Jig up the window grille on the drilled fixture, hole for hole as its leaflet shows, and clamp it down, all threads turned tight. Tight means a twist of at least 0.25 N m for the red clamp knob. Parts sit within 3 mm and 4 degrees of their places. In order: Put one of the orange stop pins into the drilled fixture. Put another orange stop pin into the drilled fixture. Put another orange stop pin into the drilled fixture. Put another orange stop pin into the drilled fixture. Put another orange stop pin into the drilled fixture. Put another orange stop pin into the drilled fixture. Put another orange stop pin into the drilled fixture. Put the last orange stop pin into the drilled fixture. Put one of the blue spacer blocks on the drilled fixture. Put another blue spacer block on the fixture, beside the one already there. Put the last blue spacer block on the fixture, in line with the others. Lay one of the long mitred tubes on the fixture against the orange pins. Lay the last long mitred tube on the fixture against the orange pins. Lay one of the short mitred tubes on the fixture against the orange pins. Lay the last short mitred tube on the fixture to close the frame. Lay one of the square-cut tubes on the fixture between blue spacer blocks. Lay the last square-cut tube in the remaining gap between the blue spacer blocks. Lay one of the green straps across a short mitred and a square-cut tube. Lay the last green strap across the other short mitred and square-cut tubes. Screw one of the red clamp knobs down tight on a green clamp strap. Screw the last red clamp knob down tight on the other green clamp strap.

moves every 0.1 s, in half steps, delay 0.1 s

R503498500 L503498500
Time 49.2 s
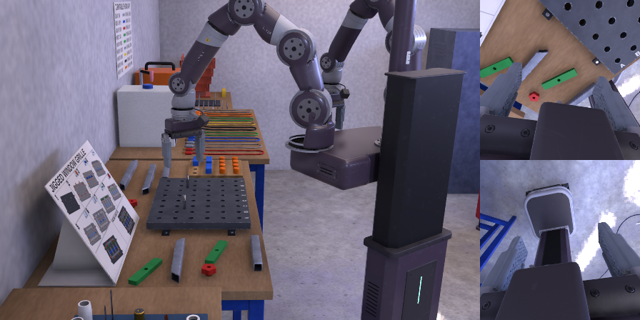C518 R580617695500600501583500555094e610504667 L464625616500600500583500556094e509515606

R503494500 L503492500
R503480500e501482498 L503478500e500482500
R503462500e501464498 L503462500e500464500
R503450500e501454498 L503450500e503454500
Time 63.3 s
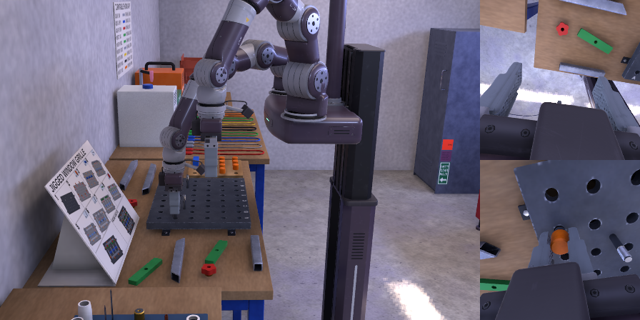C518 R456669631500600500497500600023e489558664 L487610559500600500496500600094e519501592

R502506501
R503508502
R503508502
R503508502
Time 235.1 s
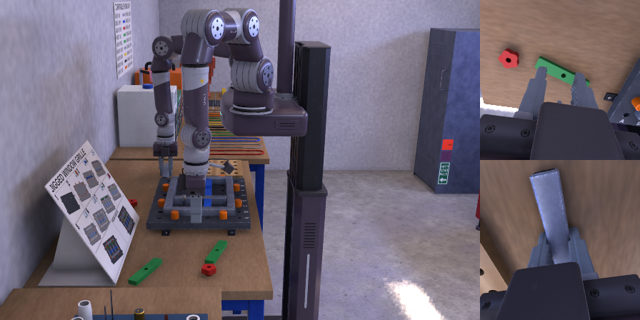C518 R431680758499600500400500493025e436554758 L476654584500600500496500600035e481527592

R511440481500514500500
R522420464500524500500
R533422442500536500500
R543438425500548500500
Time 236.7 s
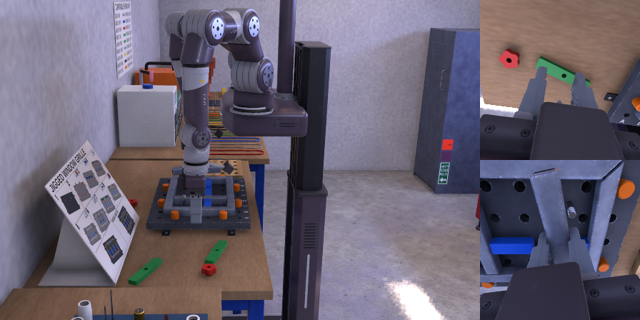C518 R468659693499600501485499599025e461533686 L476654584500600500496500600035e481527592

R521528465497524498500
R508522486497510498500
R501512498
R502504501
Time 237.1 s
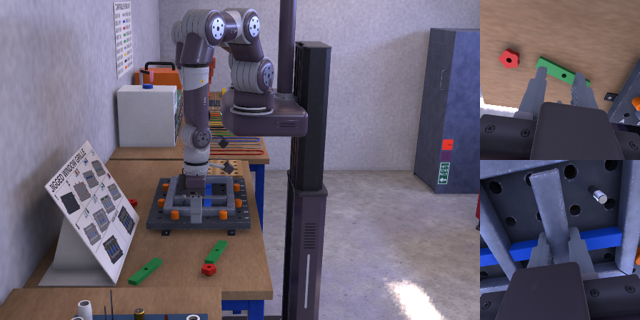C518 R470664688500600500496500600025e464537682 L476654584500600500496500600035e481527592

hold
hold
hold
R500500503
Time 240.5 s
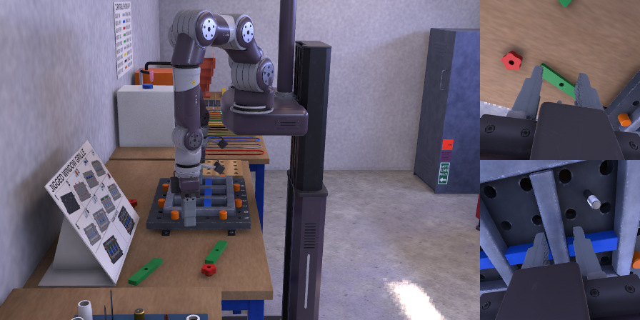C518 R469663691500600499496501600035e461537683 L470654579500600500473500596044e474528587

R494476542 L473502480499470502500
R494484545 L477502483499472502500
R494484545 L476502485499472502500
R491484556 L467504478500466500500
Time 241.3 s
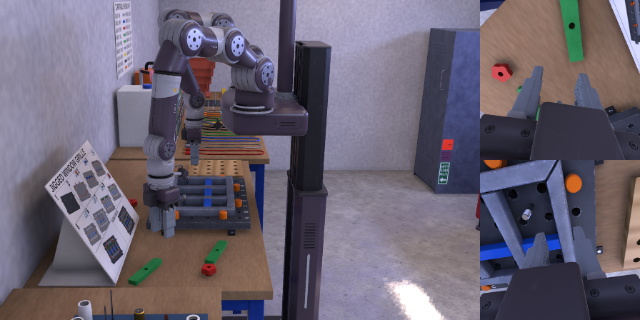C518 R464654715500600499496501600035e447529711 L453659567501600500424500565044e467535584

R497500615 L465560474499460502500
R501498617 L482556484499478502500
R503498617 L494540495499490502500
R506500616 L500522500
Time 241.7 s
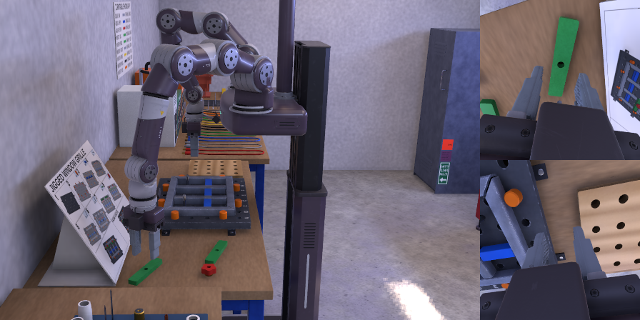C518 R462654743500600499496501600035e445529752 L444672560501600501407500537044e462552582

R508500618 L502508501
R511500617
R513500614
R516500609
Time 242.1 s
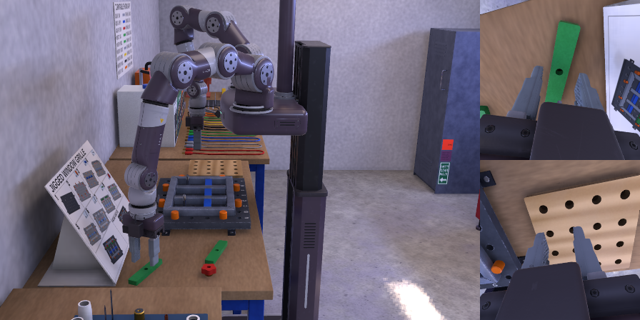C518 R463654768499600499496501600035e458527778 L444674560500600500407500537044e462553582

R516500599
R513500579503500500500
R510498554
R506498532
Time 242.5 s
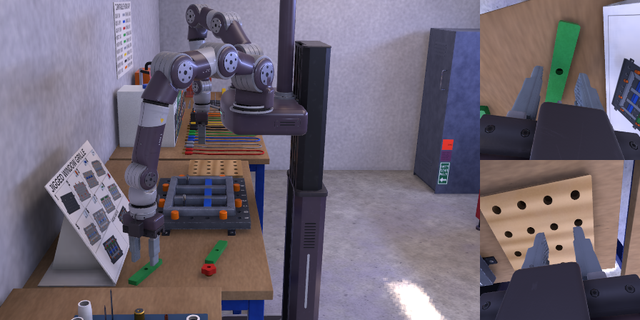C518 R466654785499600500496500600035e466527788 L444674560500600500407500537044e462553582

hold
hold
hold
hold
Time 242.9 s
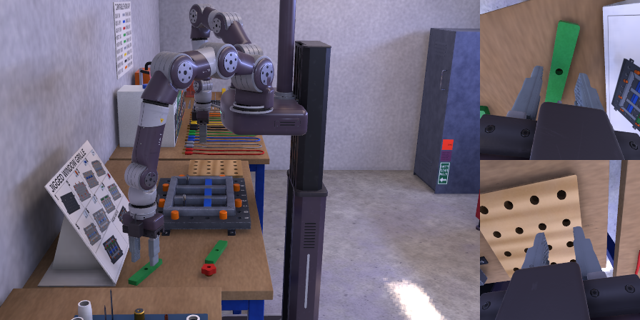C518 R466654789500600500496500600035e468527789 L444674560500600500407500537044e462553582

hold
hold
L503498502
hold
hold
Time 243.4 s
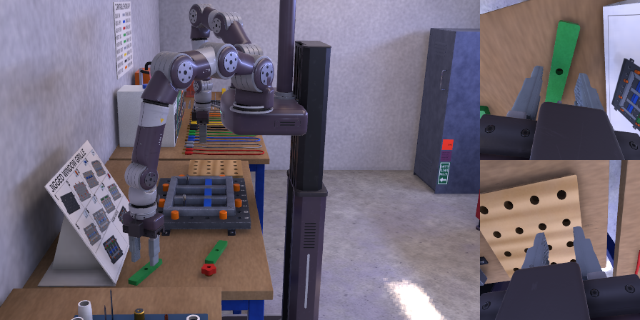C518 R466654789500600501496499600035e468527789 L444674560500600500407500537044e462553582

L502510501
L503520502
L502526501
L503526500
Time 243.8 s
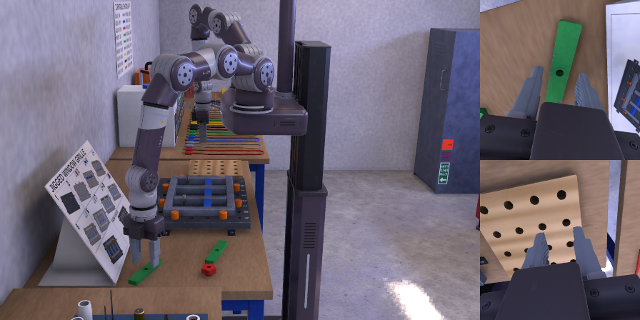C518 R466654789500600501496499600035e468527789 L445677561500600500407500537044e462555582

L502524501
L502516501499502502500
hold
L503500500
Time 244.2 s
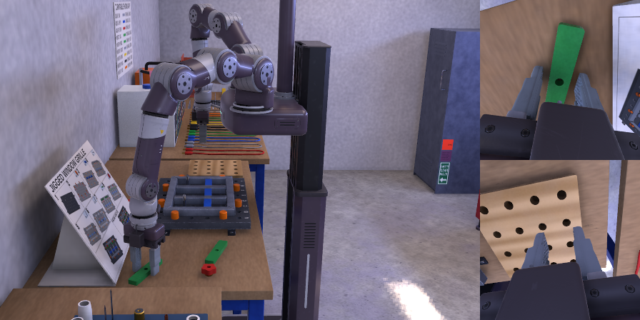C518 R466654789500600501496499600035e468527789 L445682561500600500407500538044e462560582

hold
L502500501500500500460
L502498501500500500460
L502498501500500500460
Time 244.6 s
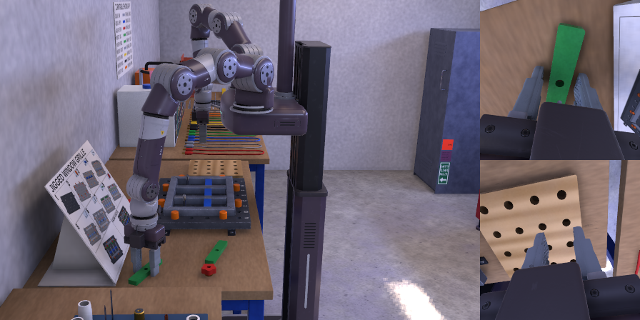C518 R466654789500600501496499600035e468527789 L445682561500600500407500538027e462561582

L500498500500500500490
L502496501500500500490
L502482501500500500490
L502464504500498500500
L506440519500496500500
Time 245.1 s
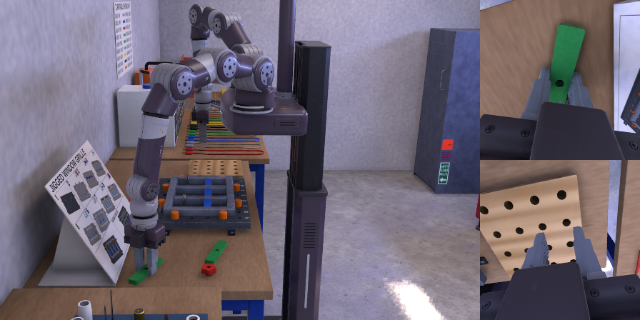C518 R466654789500600501496499600035e468527789 L445681561500600500407500538026e462559582

L510424540500494500500
L514426562500492500500
L518438580503490500500
L520454594503488500500
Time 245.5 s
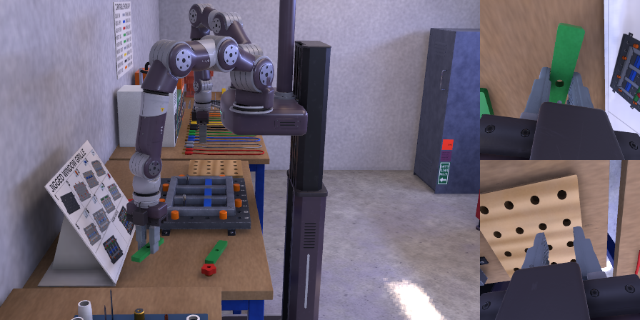C518 R466654789500600501496499600035e468527789 L446668568500600499406500534026e461544586

L521466600501486498500
L522476601501486498500
L522482601501488498500
Re501500498 L524488602500486500500e466486557
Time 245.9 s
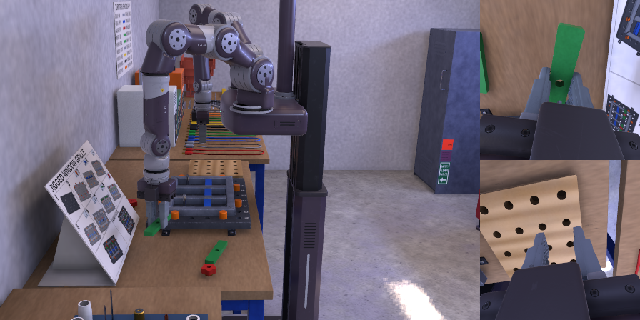C518 R466654789500600501496499600035e468527789 L450660589500600500403500524026e457534596

L523492604502486501500
L523496604503486500500
L524498605503486500500
L523498607502486501500
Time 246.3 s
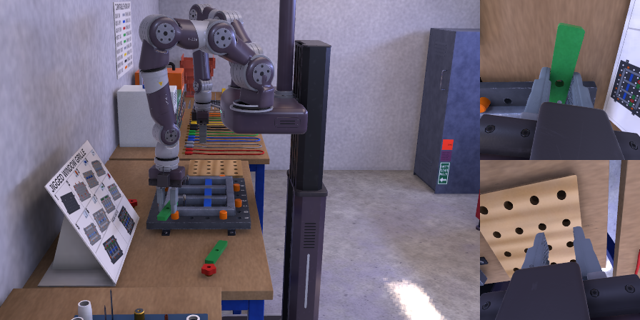C518 R466654789500600501496499600035e468527789 L454659614500600499401500513026e448532615

L523498604502486501500
L524496602503486500500
L524498599503488500500
L522498588503488500500
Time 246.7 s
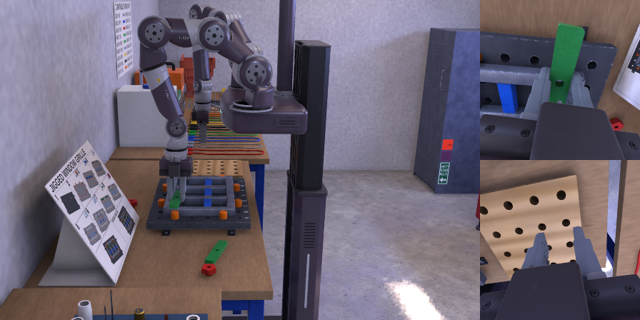C518 R466654790500600501496499600035e468527789 L457659633500600499400500504026e444533632

L517498572503490500500
L512498551503494500500
L509498532502496501500
L506498512
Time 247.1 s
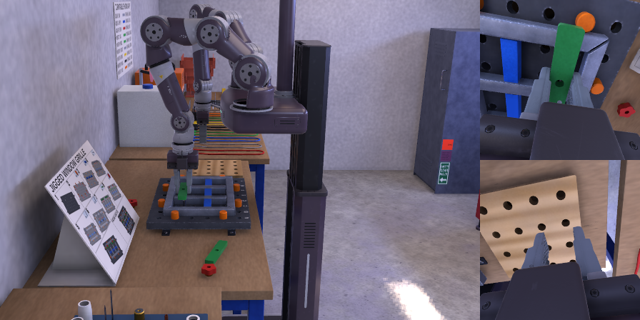C518 R466654790500600501496499600035e468527789 L460659649500600499400500497026e444534652

hold
hold
hold
hold
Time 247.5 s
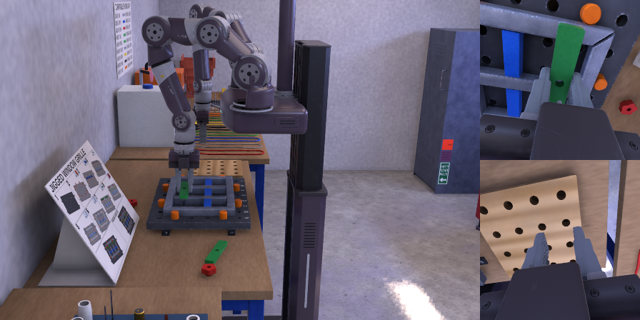C518 R466654790500600501496499600035e468527789 L461659651499600500400499496026e445534654

hold
L501498498
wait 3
L501500498
L503504500
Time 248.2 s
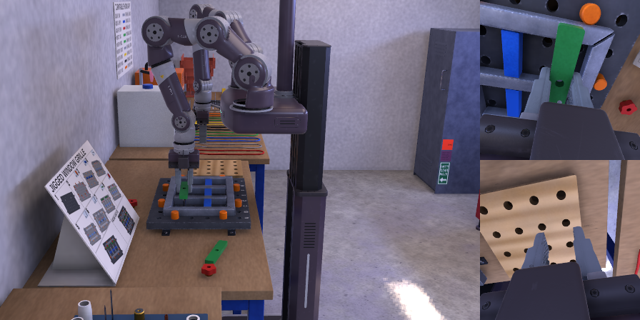C518 R466654790500600501496499600035e468527789 L461659651499600500400499496026e445534654

L503506500
L501506498
L501506498
L501508498
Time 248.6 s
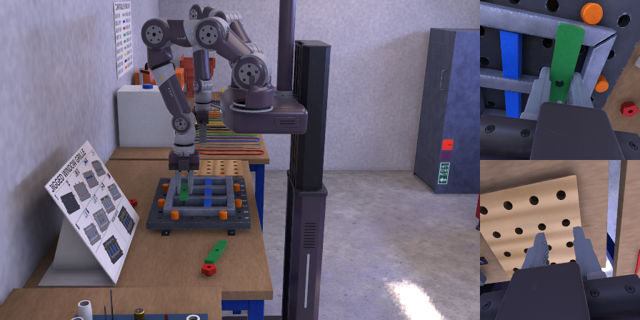C518 R466654790500600501496499600035e468527789 L461661651500600500400500496026e444536655

L502508497
L502508497
L503506500
L503506500
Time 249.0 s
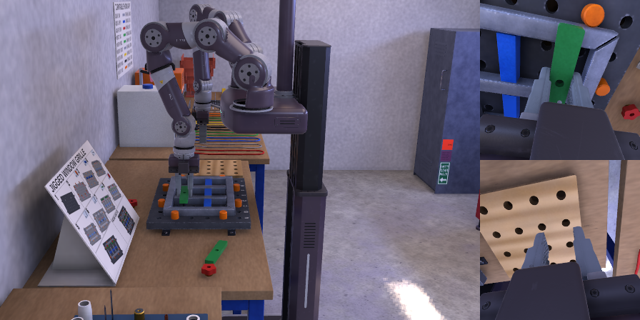C518 R466654790500600501496499600035e468527789 L461663651499600500400499496026e443538655

L501508498
L502508497
L501508498
L503506500
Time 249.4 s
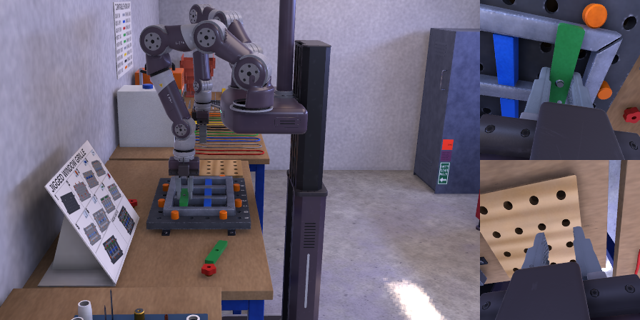C518 R466654790500600501496499600035e468527789 L461665651500600500400500496026e443541655

L503506500
L502506497
L502508497
L501498498
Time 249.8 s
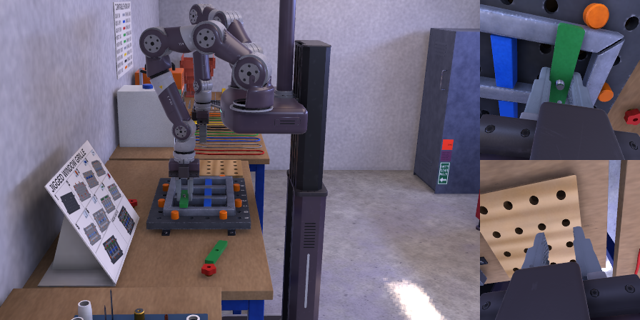C518 R466654790500600501496499600035e468527789 L461666651499600500400499496026e442542655

hold
hold
hold
hold
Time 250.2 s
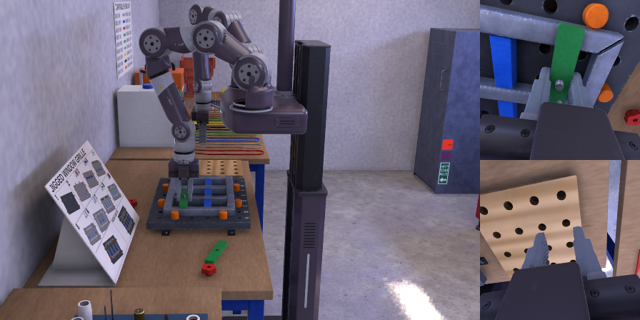C518 R466654790500600501496499600035e468527789 L461667651500600500400500496026e442542655

L504496498
hold
L504496498
L505494496
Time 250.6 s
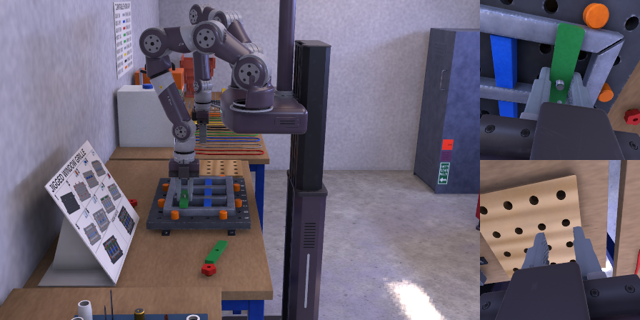C518 R466654790500600501496499600035e468527789 L461666651499600500400499496026e443542655

L505496496
L505502496
L506504499
L506506499
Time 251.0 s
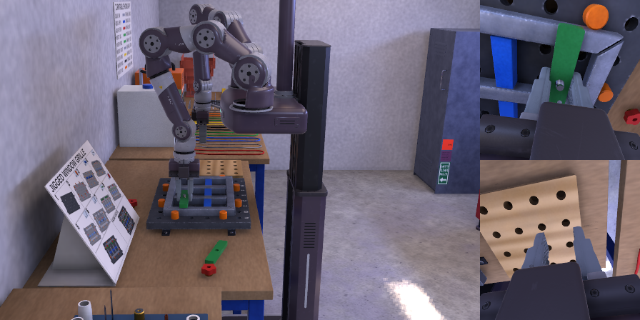C518 R466654790500600501496499600035e468527789 L461666651499600500400499496026e443542655

hold
L504498498
hold
hold
hold
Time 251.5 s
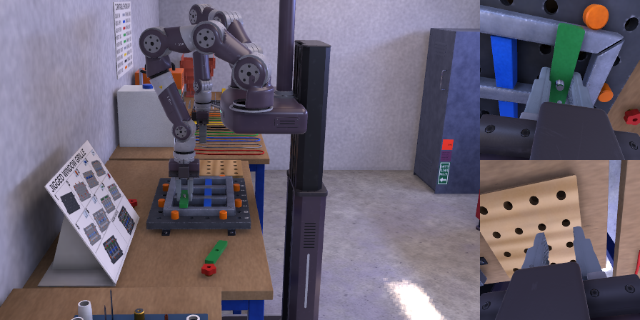C518 R466654790500600501496499600035e468527789 L461666651499600500400499496026e443542655

hold
hold
L506496499
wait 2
L507500498
L507502498
L507506498
hold
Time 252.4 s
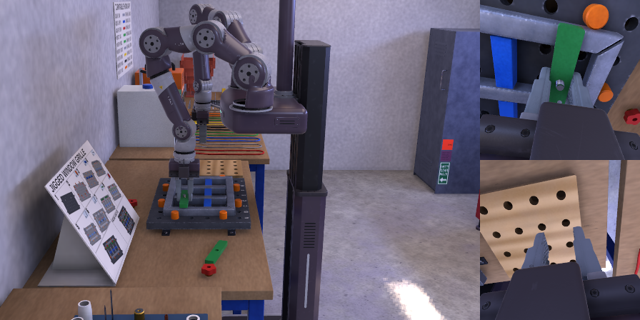C518 R466654790500600501496499600035e468527789 L461666651499600500400499496026e443542655

L504498498
hold
hold
hold
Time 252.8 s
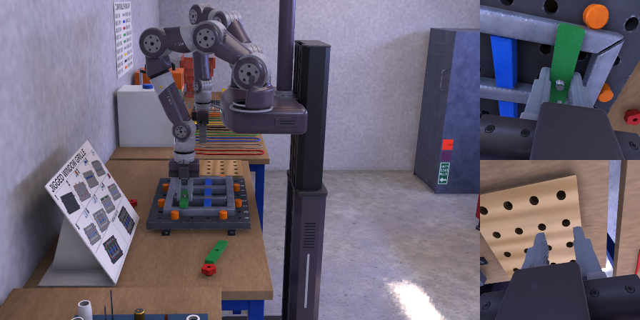C518 R466654790500600501496499600035e468527789 L461666651499600500400499496026e443542655

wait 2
L506496499
L508496499
hold
L508498499
L508502499
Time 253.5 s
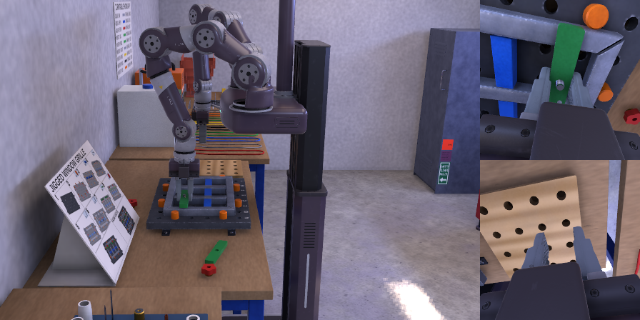C518 R466654790500600501496499600035e468527789 L461666651499600500400499496026e443542655

L508506499
L508508499
L504498498
L506496499
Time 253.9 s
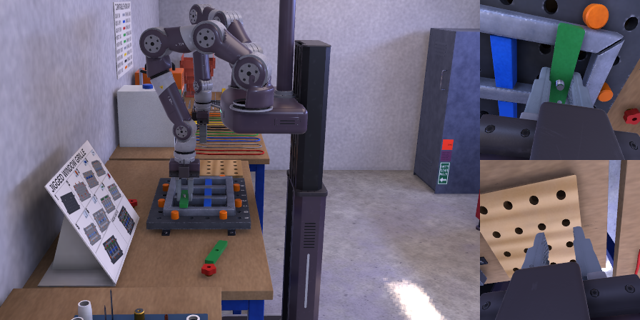C518 R466654790500600501496499600035e468527789 L461666651498600500400498496026e443542655

hold
hold
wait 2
L508496499
L510496497
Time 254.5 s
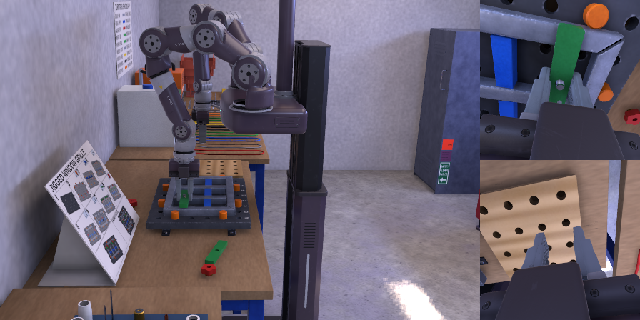C518 R466654790500600501496499600035e468527789 L461666651499600500400499496026e443542655

hold
L510498497
L510502497500500497500
L510506497
L510508497
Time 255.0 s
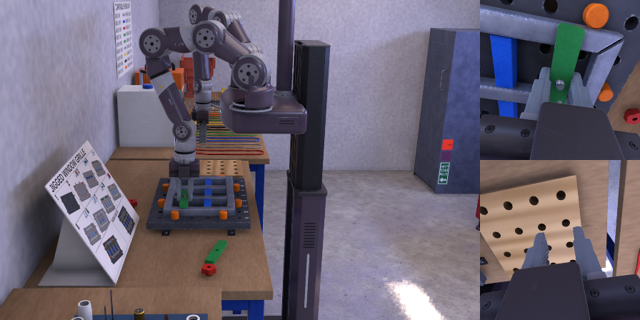C518 R466654790500600501496499600035e468527789 L461666651499600500400499496026e443542655

L501498498500500500500
hold
hold
hold
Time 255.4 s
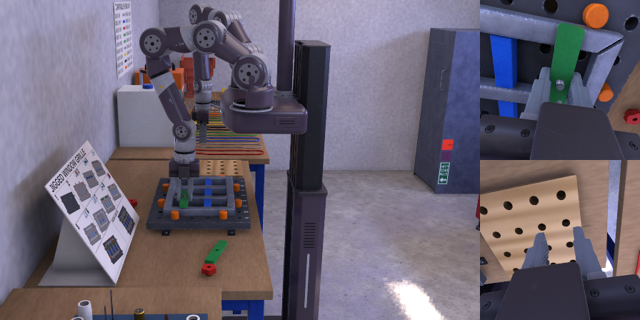C518 R466654790500600501496499600035e468527789 L461666651499600500400499496026e443542655

hold
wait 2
L503494500
hold
L501498498
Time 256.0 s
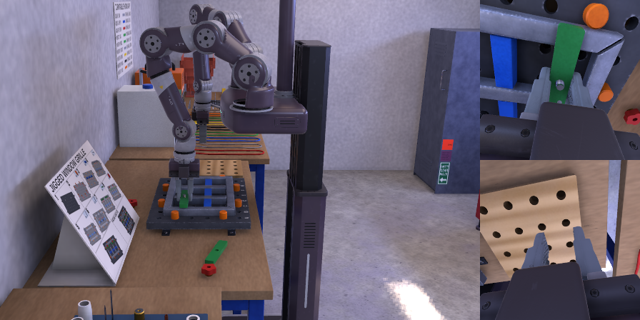C518 R466654790500600501496499600035e468527789 L461666651499600500400499496026e443542655

L501502498
L501504498
L501504498
hold
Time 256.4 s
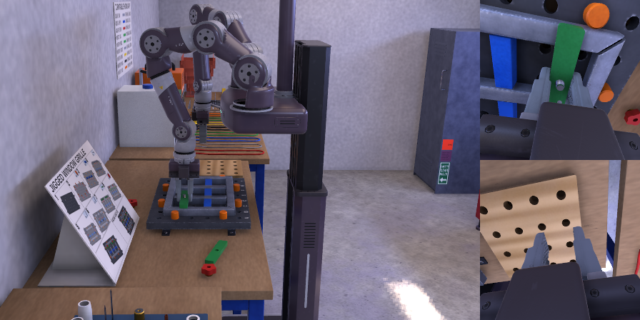C518 R466654790500600501496499600035e468527789 L461667651499600500400499496026e443543656

hold
hold
L501498498500500500510
hold
hold
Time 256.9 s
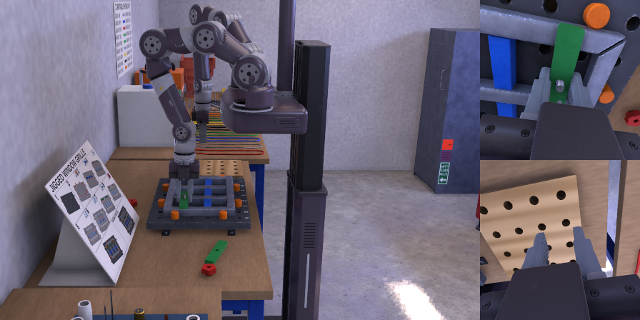C518 R466654790500600501496499600035e468527789 L461667651499600500400499496036e443543656

hold
L502494497
L504482495
L510472483502502501508
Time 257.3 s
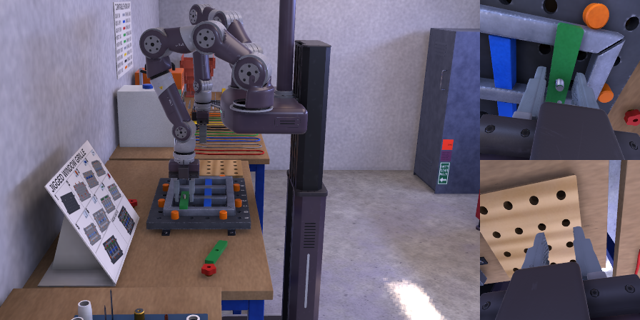C518 R466654790500600501496499600035e468527789 L461666651499600500400499496036e443543655

L523470455500506500500
L533476428500510500500
L538488411500512500500
L544496403500514500500
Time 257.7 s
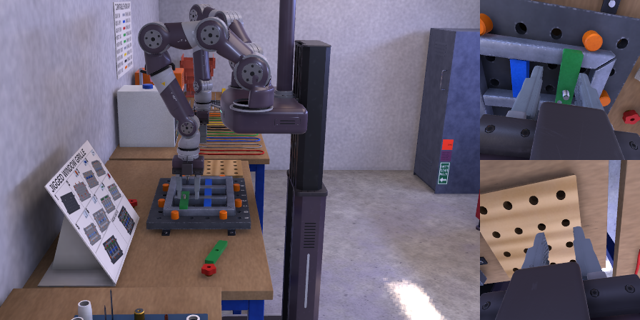C518 R466654790500600500496500600035e468527789 L467661638498600501400498502044e443538636

L547500403498514499500
L546500404497514500500
L544500406497514500500
L544502406497514498500
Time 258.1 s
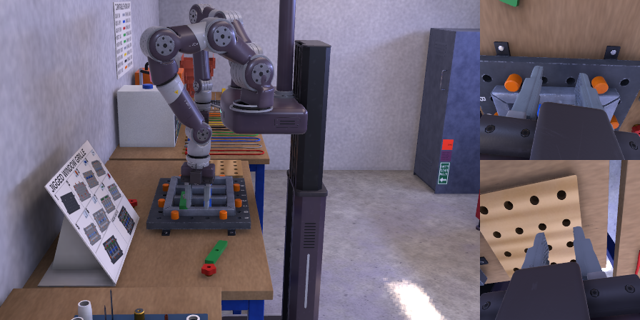C518 R466654789500600500496500600035e468527789 L475661621498600501401498512044e451540611

L543506405497514498500
L543514405498514499500
L541526411498512499500
L537536420498510499500
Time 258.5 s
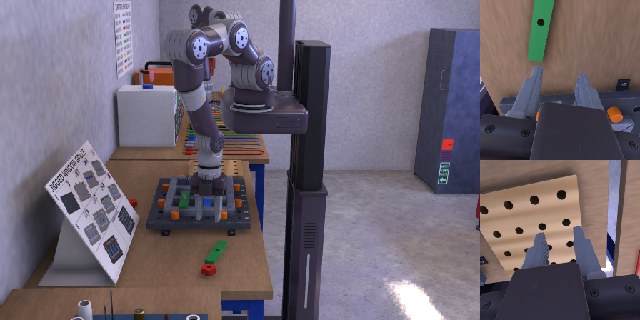C518 R466654789500600500496499600035e468527789 L484663601498600501402498522044e471539586

L527544440498508499500
L516546465498506499500
L507536483
L502522494
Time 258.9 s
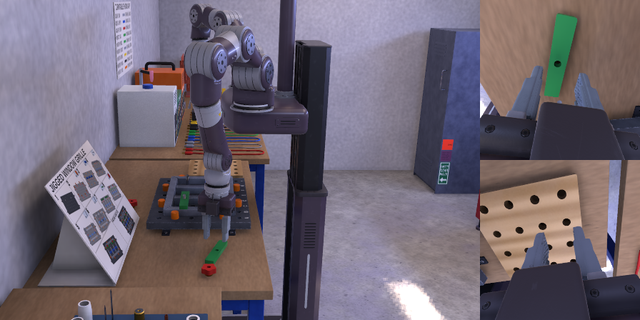C518 R467654789500600501496499600035e468527789 L489673590498600501404498527044e483548575

hold
hold
hold
hold
hold
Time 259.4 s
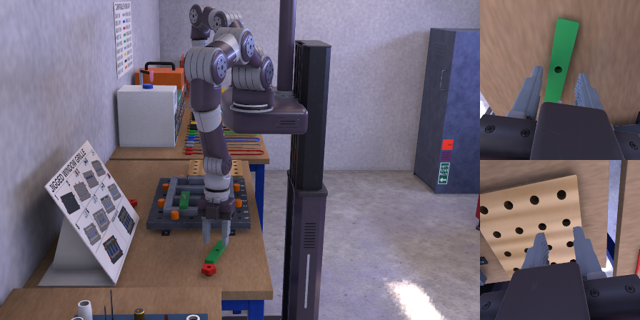C518 R466654789500600501496499600035e468527789 L489674590499600500404499527044e483549575

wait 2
L502510501
L503522500
L503528500
L501526498
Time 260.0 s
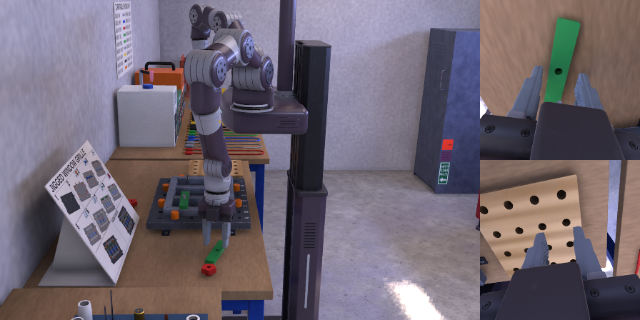C518 R466654789500600501496499600035e468527789 L489677590499600500404499527044e483552574

L501522498
L502516501
L500508500
hold
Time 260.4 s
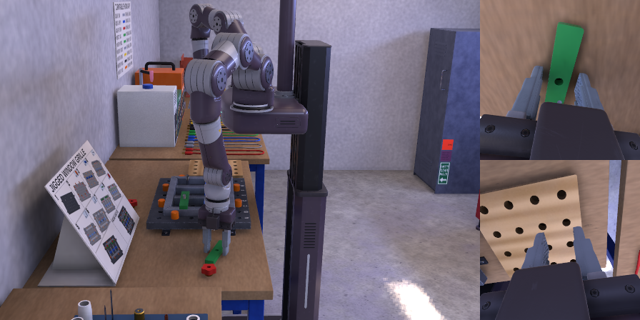C518 R466654789500600501496499600035e468527789 L489682589499600500404499527044e483557574

hold
L502498501500500500460
L502498501500500500460
L500498500500500500467
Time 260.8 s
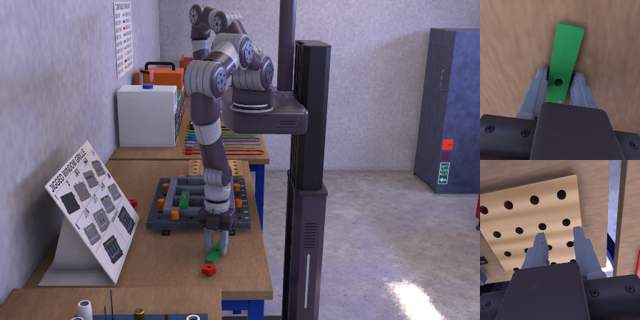C518 R466654789500600501496499600035e468527789 L489682590499600500404499527025e483557574

hold
L501496498
L502484501
L501466506
L492442521500498500500
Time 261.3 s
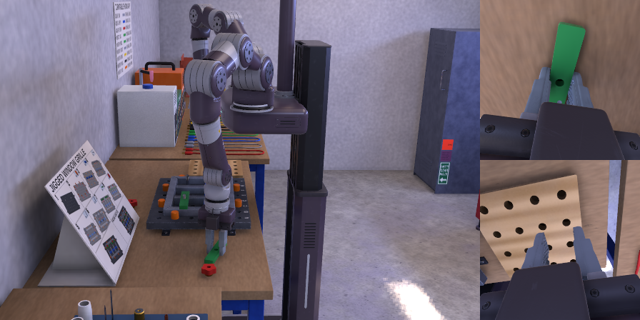C518 R466654789500600501496499600035e468527789 L489681589499600500404499527026e483556574

L483422540
L473426560500496500500
L466442577500494500500
L462456589500492500500
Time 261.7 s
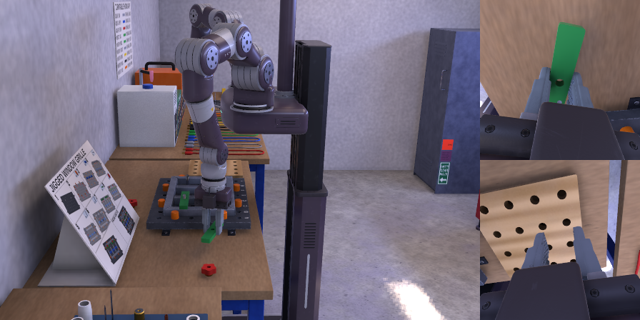C518 R467654789500600501496499600035e468527789 L484666599499600499403499524026e471541585

L463466594502492501500
L465476598502492501500
L464484600502492501500
L468490601503492502500
